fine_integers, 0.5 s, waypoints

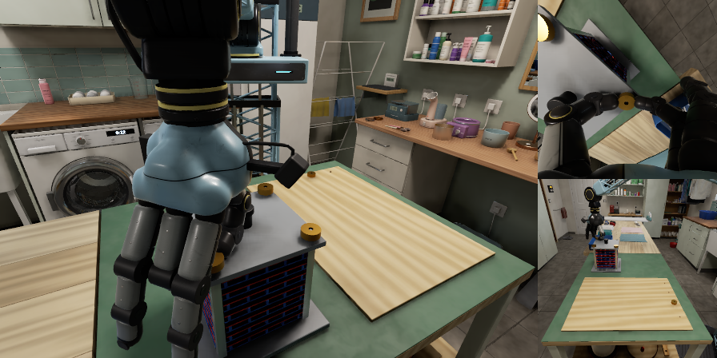R 959 -29 176, 0 0 -100, 90 -43 0, 21, tips 0 -25 158, 30 94 176, 0 20 159, -30 94 176. Base. Camera 1213 17 413, -89 7 -44, 7 100 1
95911,-2874,17640,-26526,-16791,28,2145,0,-2500,15751,3034,9436,17606,0,1975,15913,-3034,9442,17601,0,0,0

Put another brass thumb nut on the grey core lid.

95787,-2952,17513,-31159,-3764,32,696,0,-2018,15606,3034,9399,17622,0,1076,15520,-3034,9405,17617,-3,1,3
